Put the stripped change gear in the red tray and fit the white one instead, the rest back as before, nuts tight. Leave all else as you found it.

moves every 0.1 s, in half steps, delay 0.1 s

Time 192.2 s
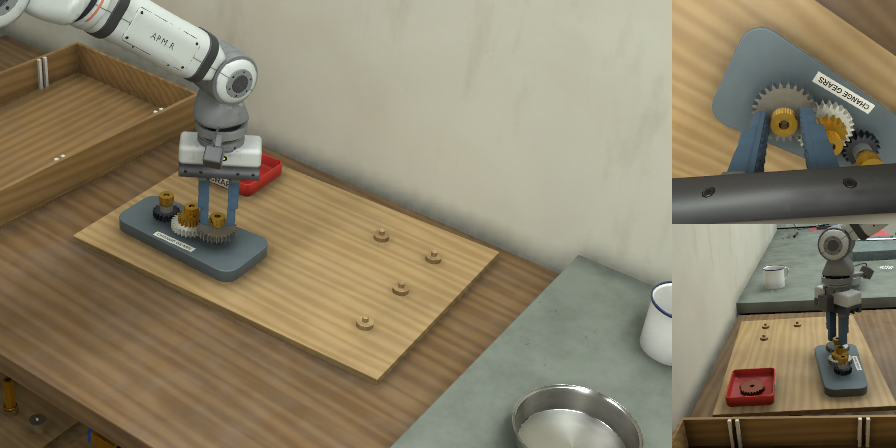C533 R475724588500600500401500485027e412619538

R500498500500390500500
R500500500500390500500
R500500500501390499500
R500500500501392499500
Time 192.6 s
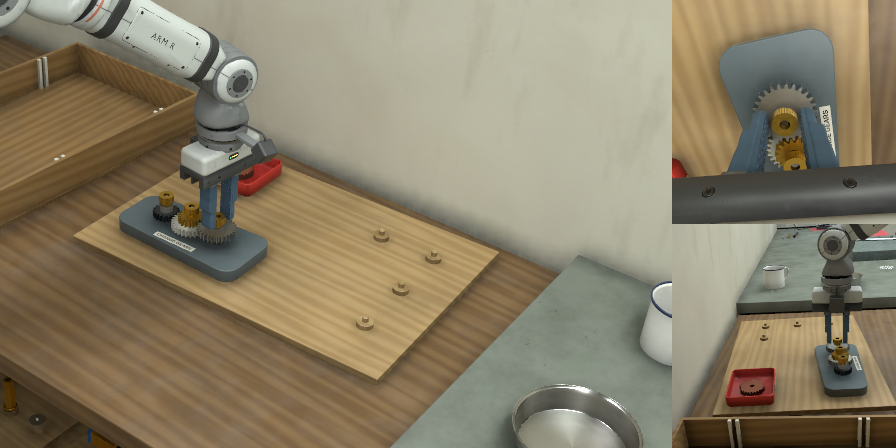C533 R476724588500600500445500417027e412619538

R500498500500400500500
R500500500500416500500
R500500500500450500500
R499498499500482500500
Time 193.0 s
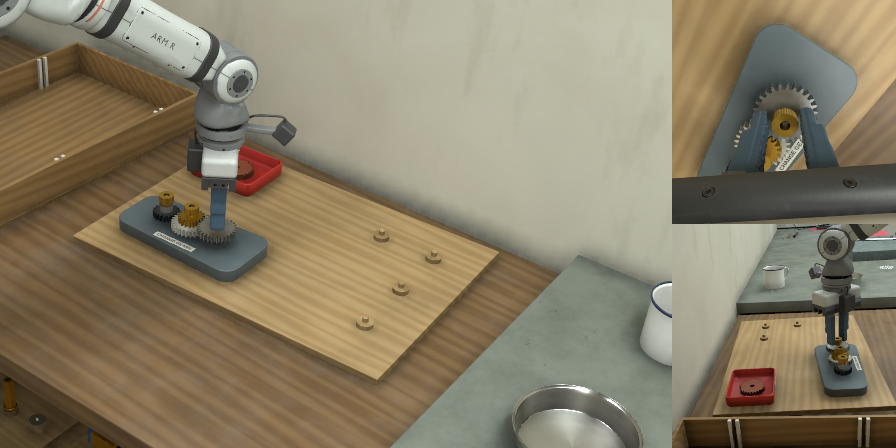C533 R476724588500600500511500401027e412619538

hold
R500500500501500499484
hold
hold
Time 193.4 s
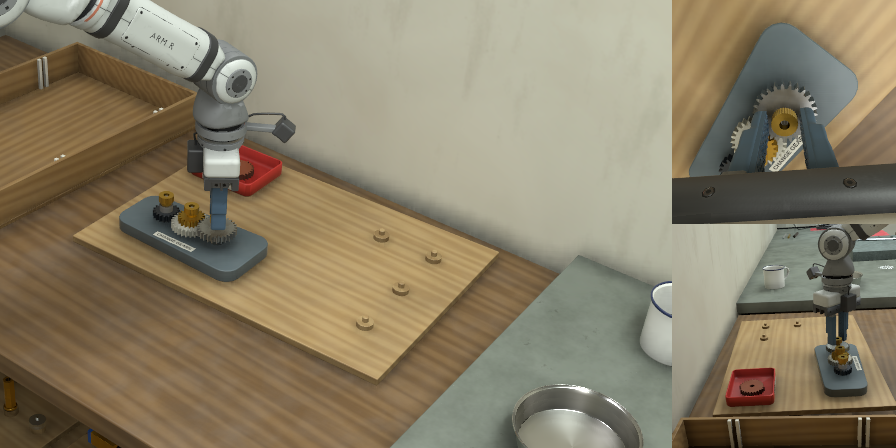C533 R476723588500600500513500401022e412619538

hold
R500500500500506500500
R500500500500536500500
R500500500499570501500
